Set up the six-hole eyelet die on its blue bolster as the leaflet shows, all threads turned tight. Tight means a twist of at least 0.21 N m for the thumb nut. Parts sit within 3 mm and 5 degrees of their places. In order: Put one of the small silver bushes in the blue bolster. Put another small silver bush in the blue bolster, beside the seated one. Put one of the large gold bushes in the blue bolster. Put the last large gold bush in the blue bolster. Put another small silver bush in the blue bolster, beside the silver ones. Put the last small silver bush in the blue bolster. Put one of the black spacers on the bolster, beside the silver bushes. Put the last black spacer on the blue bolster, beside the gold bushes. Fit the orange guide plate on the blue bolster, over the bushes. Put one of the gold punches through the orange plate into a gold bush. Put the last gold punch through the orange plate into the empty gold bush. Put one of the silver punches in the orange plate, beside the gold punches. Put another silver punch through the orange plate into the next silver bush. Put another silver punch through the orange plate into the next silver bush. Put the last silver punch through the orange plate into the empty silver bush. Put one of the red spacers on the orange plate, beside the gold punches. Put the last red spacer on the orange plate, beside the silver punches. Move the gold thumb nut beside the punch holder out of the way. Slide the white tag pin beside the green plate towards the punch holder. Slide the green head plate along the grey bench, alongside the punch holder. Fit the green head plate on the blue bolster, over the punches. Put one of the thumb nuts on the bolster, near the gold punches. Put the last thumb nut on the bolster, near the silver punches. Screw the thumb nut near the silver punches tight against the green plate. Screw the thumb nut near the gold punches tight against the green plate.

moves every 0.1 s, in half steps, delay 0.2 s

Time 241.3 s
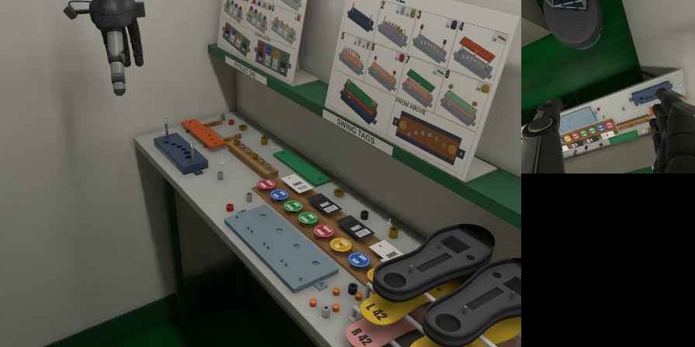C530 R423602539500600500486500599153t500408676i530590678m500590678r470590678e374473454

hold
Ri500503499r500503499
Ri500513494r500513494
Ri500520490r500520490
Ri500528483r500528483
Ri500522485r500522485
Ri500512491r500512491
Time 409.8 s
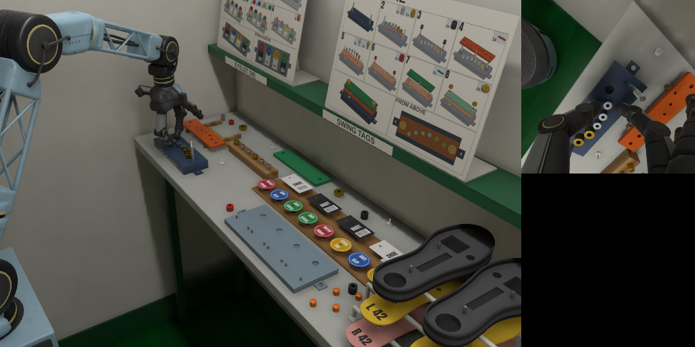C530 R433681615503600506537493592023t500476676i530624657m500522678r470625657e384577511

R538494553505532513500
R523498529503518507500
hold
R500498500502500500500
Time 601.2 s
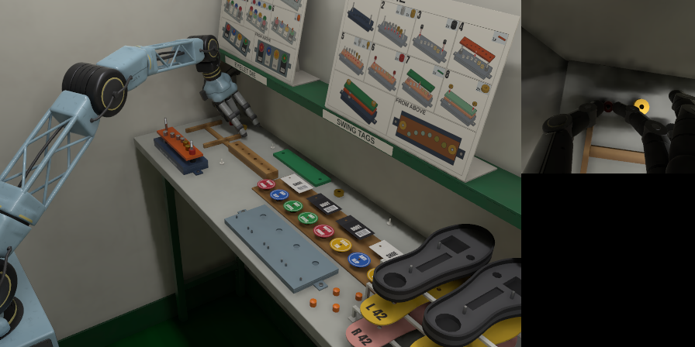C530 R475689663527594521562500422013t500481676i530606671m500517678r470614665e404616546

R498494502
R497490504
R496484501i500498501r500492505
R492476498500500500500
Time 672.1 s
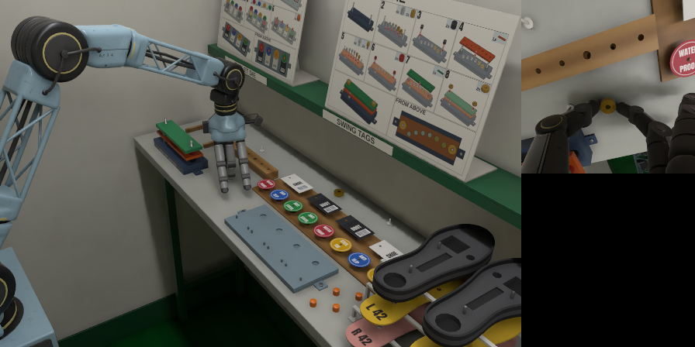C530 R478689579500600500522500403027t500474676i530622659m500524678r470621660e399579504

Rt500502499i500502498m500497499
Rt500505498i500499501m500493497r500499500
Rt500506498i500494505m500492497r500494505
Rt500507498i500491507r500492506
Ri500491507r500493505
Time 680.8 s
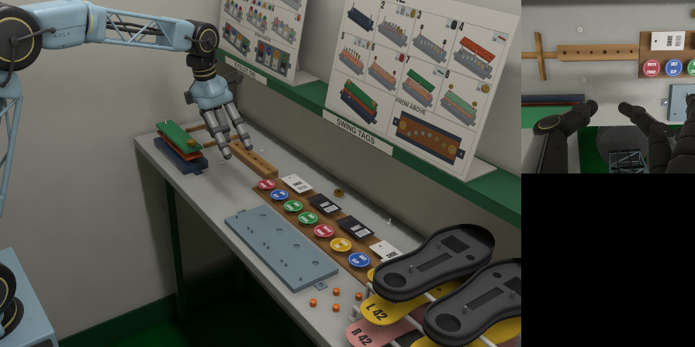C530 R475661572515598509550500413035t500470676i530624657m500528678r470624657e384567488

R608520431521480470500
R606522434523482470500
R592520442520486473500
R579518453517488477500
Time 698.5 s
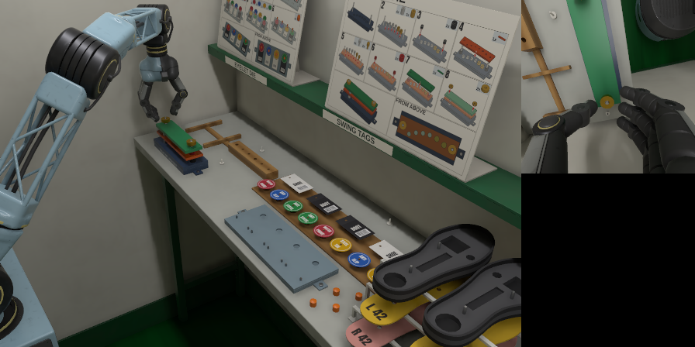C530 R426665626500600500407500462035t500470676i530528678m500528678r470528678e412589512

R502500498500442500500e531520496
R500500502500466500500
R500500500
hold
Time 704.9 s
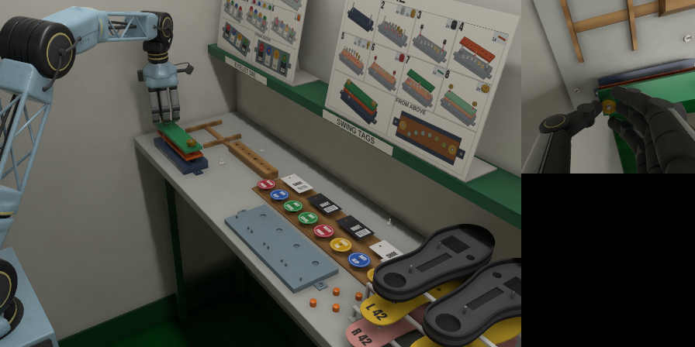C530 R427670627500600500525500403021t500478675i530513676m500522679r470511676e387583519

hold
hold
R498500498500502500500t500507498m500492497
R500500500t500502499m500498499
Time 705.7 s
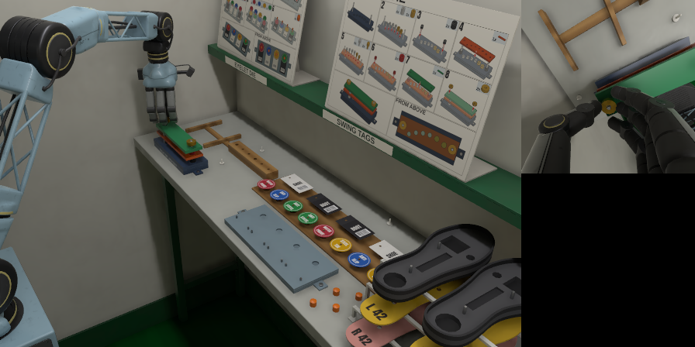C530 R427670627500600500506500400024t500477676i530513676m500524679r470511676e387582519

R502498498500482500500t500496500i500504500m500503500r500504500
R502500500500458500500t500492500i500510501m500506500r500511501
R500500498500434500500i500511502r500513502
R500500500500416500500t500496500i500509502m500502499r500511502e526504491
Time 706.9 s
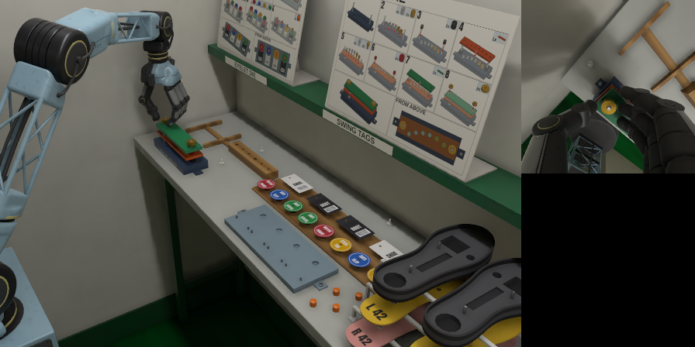C530 R427669627500600500598500482036t500469676i530528678m500528678r470528678e396584516

R500502500500408500500
R498500500500408502500
R500498500500408500500
R500500502500406500500
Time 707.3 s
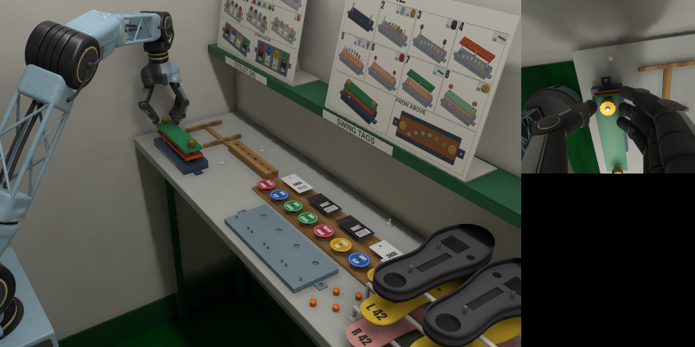C530 R427670627500600500589500546036t500469676i530528678m500528678r470528678e401586515

R498500500500406500500e531512496
R498500500498408500500
R502500500498408500500
R498498500500408500500
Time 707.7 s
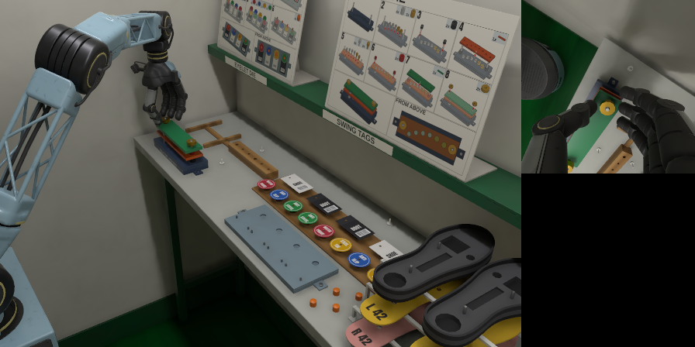C530 R426669627500600500542500591036t500469676i530528678m500528678r470528678e406587514

R500500500500408502500
R498502500500408500500e533518497
R498500500500406500500
R500500498498406500500
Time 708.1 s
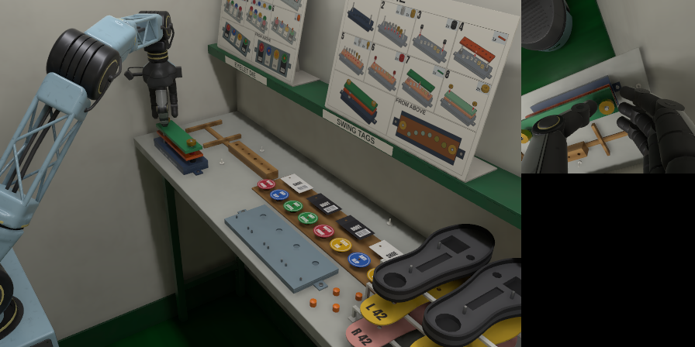C530 R426669627500600500478500598036t500469676i530528678m500528678r470528678e412590513

R500498498498408500500
R500502500500408500500
R498502498500408500500
R498500498500408500500e533522497
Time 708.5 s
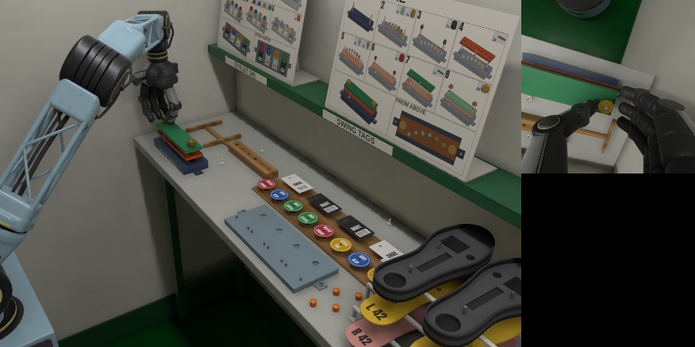C530 R426669627500600500423500563036t500469676i530528678m500528678r470528678e418593512

R498500500498408500500
R502502500500406500500
R500500500500406500500
R500500498500408500500e531526500
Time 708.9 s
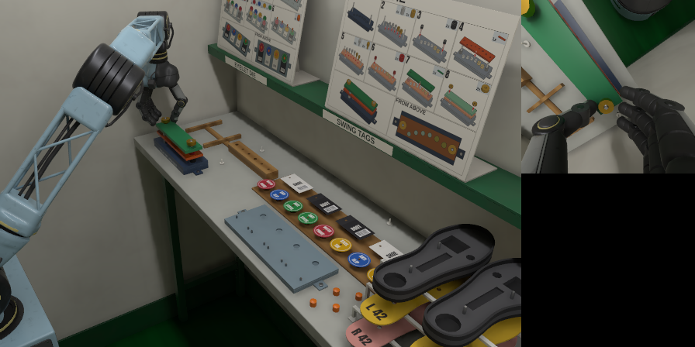C530 R426669627500600500400500503036t500469676i530528678m500528678r470528678e424597511

R500500498500408500500
R500502498500414500500
R500500500500432500500
R500500500498454500500
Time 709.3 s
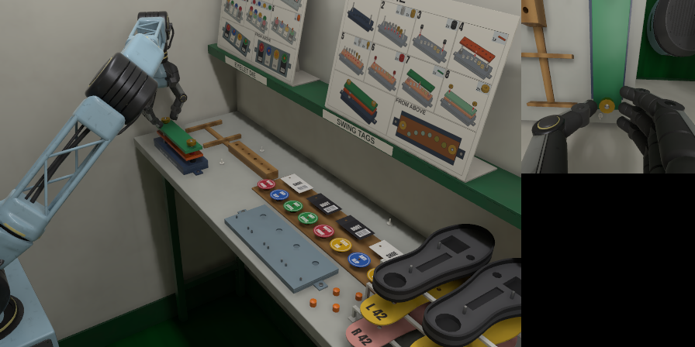C530 R426670627500600500420500440036t500469676i530528678m500528678r470528678e430602511

hold
R498500500500494500500
R500500500
hold
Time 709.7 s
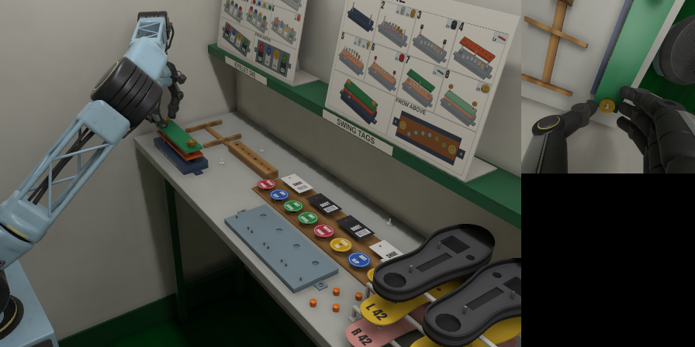C530 R426669626500600500439500421036t500469676i530528678m500528678r470528678e432605511

Rt500503500i500498500m500497500r500498500
R500500500500502500500t500506500i500494500m500494500r500494500
R500500500500504500500t500509500i500491500m500491500r500491500
R500500500500504500500t500511500i500490500m500490500r500490500
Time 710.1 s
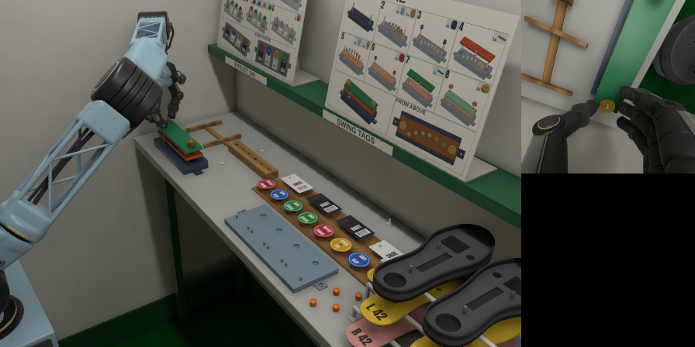C530 R426670627500600500439500421034t500470676i530527678m500527678r470527678e432605511

R500500500500504500500t500503499i500499500m500499500r500499500
R498500500500504500500t500505497i500501499m500499498r500500499
R498500498500512500500t500509495i500500498m500496497r500500498
R498500498500530500500t500510496e496494499
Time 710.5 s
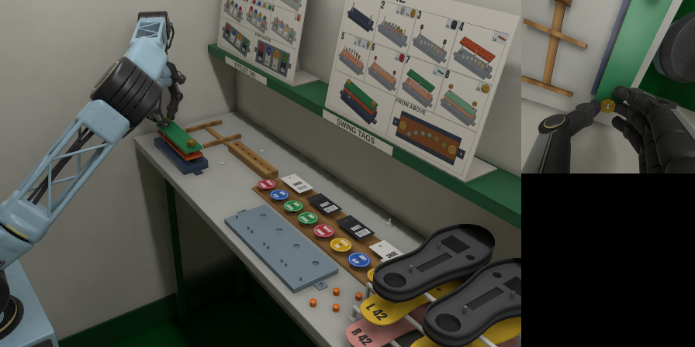C530 R426670627500600500437500422022t500476677i530519678m500521679r470519678e432605511

R498498498500554500500t500511497i500497499m500494499r500497499
R498498500500574500500
R498496500500588500500
R498498500500594500500e474476499
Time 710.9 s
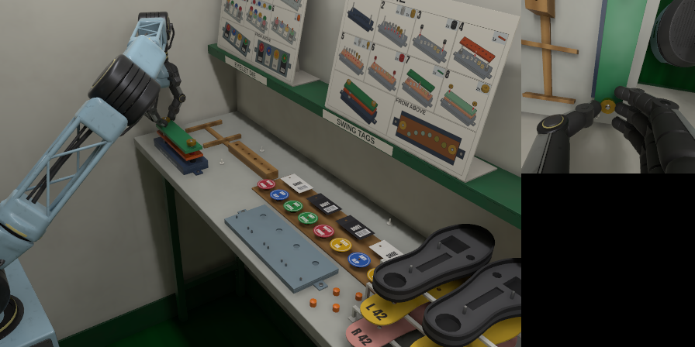C530 R426670627500600500419500442022t500476675i530518676m500521677r470518676e431603511

R496498497500596500500
R496498497500594500500
R494498499500594500500
R494498499500594500500e471480500
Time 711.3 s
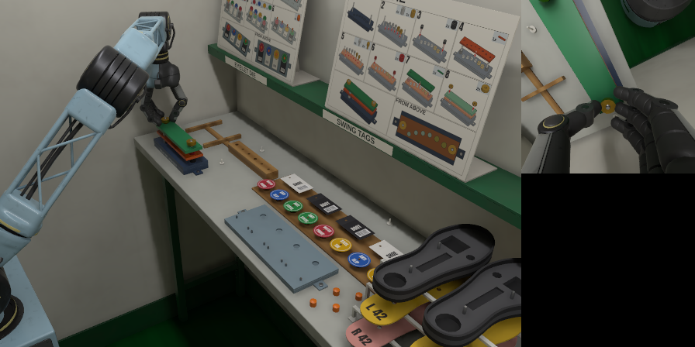C530 R427670627500600500400500503021t500477676i530517676m500521678r470517676e426599511

R494498499502596500500
R494498501502596500500
R494498501500594500500
R495498503500594500500
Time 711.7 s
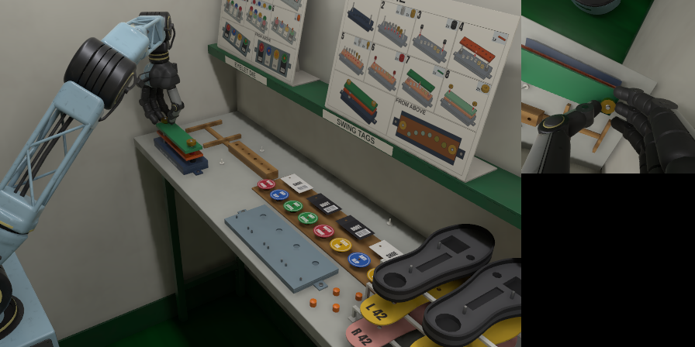C530 R427670627500600500424500564021t500477676i530517676m500521678r470517676e420594512

R496498501500594500500e473486504
R493498503502594500500
R495498503502596500500
R495498503502596500500
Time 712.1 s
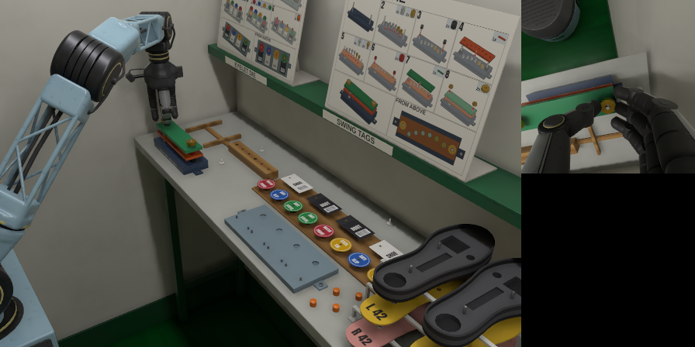C530 R427670627500600499479501598021t500477676i530517676m500521678r470517676e413591513

R495498503500594500500
R495498503500594500500e476492507
R497498504500594500500m500494498
R497498504502596500500
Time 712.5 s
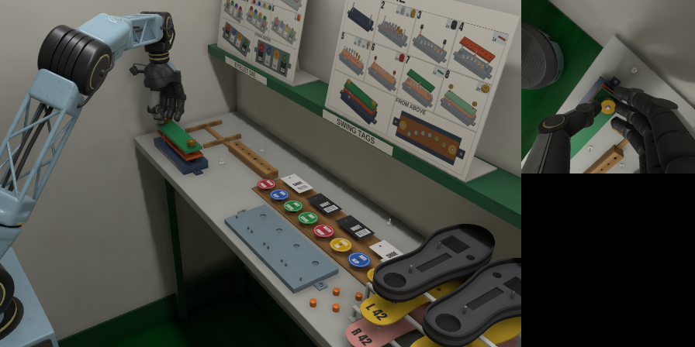C530 R427670627500600499544501590021t500477676i530517676m500521678r470517676e408588514

R497498504502596498500t500511496i500498500m500493497r500499500
R499498504502594498500
R500498502500594500500m500491497
R502498502500596500500r500499500
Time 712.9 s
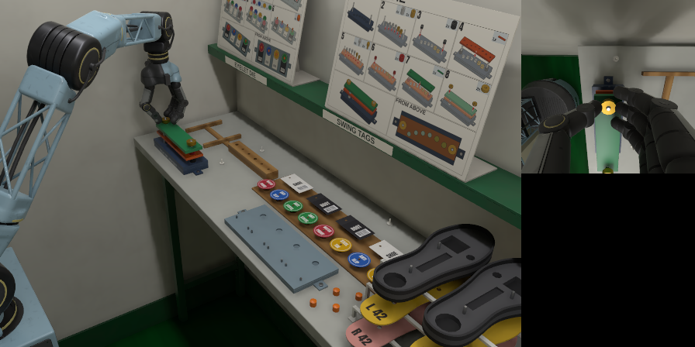C530 R427670627500600500590500543021t500478675i530516676m500522678r470516676e402586515

R502498500500596498500t500509497e479494504
R500498500502594498500
R502498500502594498500m500490497
R500498500500594500500
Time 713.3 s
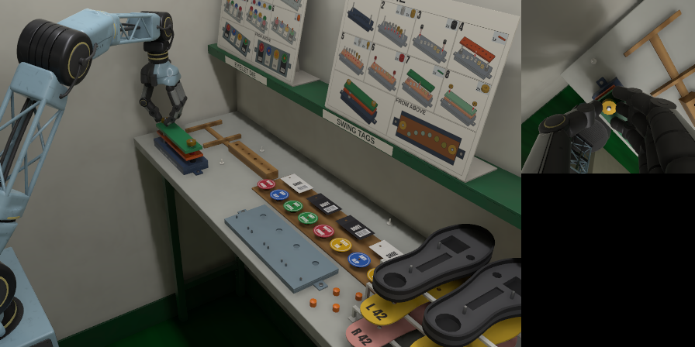C530 R426670627500600500598500478021t500479675i530515676m500523678r470515676e397585516

R500498498500594500500
R500498498500594500500
R500498498500594498500
R500498498500586500500
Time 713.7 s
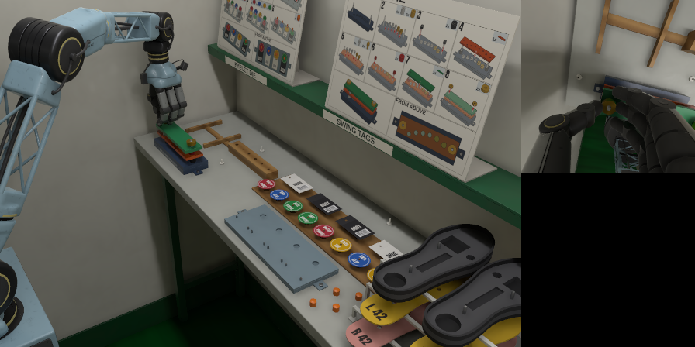C530 R427670627500600500563500422021t500479675i530515676m500523678r470515676e392584518

R498498498500568500500
R498498498500544500500m500489497r500499500
R498498498500520498500
R498498498500506500500
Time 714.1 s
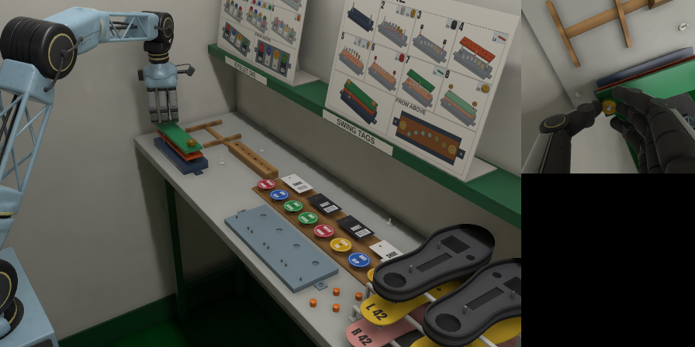C530 R427670627500600500513500401021t500478675i530515676m500523678r470515676e388583519

Rt500509497i500499500
hold
Rt500505498m500494498
R498498500500500500500t500501500i500501500m500499500
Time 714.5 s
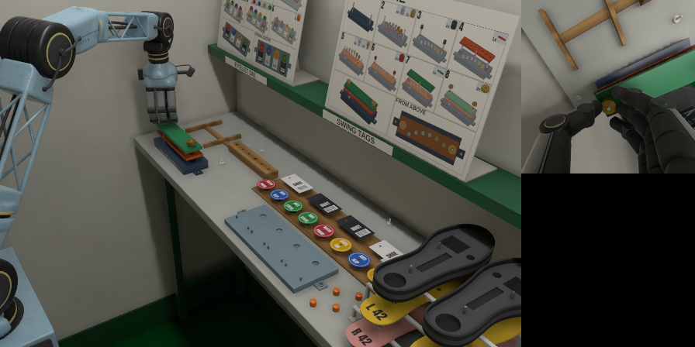C530 R427670627500600500507500400021t500478675i530515676m500522679r470514676e387583520

R500498500500502500500t500499500m500501500r500501500
R500498500500502500500i500502500
R500500498500504500500t500499500i500502500m500501500r500502500
Rt500499500i500502500r500502500
R500500500500494500500t500495499i500505500m500504499r500505500e509500498
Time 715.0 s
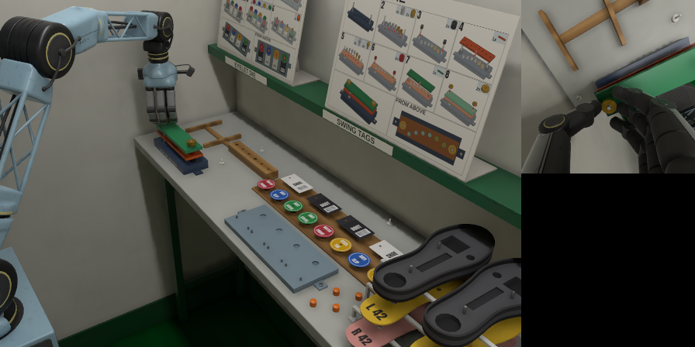C530 R427670627500600500505500400024t500477676i530516676m500524679r470515676e387583520

R500500500500474500500t500492499i500509501m500505499r500510501e513502497
R500500498500448500500t500493500i500509502m500503500r500510502
R500500498500424500500t500496501i500507502m500501500
R502498500500410500500r500504501
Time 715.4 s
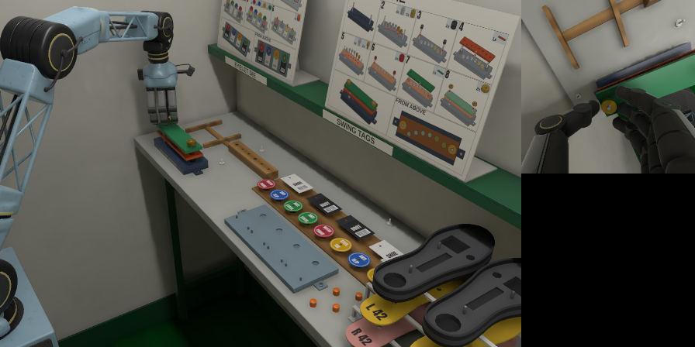C530 R427670627500600500516500401033t500472675i530522676m500528678r470522676e388583519

R502500500498406500500
R500498500500406500500i500501500
R500498500500408500500i500501500
R500498500500408500500r500501500e530506492
